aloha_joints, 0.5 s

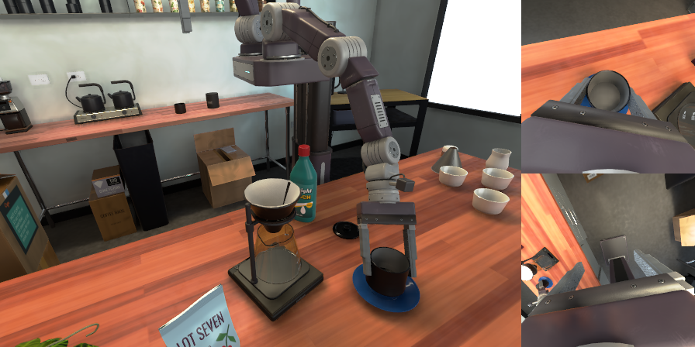R joints -38 15 84 0 81 38, 341 39 1392, 0 0 -100, 0 -100 0, 110. L joints 102 103 49 102 21 -132, 39 753 886, 24 57 -78, 92 -39 0, 78. Torso joints 924. Camera 402 1082 1336, -24 -87 -44, -96 29 -5
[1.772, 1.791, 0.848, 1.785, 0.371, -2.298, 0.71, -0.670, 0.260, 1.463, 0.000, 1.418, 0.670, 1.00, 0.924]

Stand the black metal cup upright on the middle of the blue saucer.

[1.776, 1.905, 0.668, 1.611, 0.365, -2.115, 0.62, -0.670, 0.260, 1.464, 0.000, 1.418, 0.670, 1.00, 0.924]
